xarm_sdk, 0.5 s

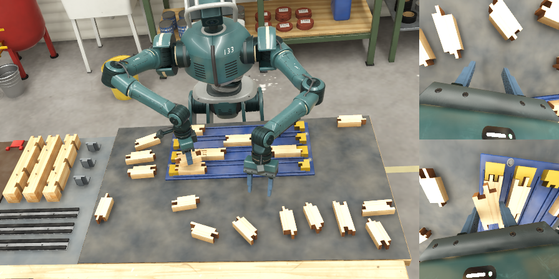R 467 -100 95, 1 0 -100, -94 -35 -1, 43. L 629 171 84, 30 -9 -95, -27 -96 1, 59. Base. Camera 1688 226 1332, -72 -14 -68, -8 99 -12
right.set_servo_cartesian([466.8, -99.9, 95.2, -179.6, 0.0, -69.7])
right.set_gripper_position(334)
left.set_servo_cartesian([629.5, 170.7, 84.0, 179.7, -18.1, -15.5])
left.set_gripper_position(457)
base.move(0.0, 0.0, 0.0)

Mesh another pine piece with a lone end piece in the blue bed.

right.set_servo_cartesian([457.3, -4.8, 82.0, -179.6, 0.4, -89.2])
right.set_gripper_position(261)
left.set_servo_cartesian([705.2, 259.5, 64.0, 180.0, -24.0, 6.3])
base.move(0.1, 0.0, 0.0)
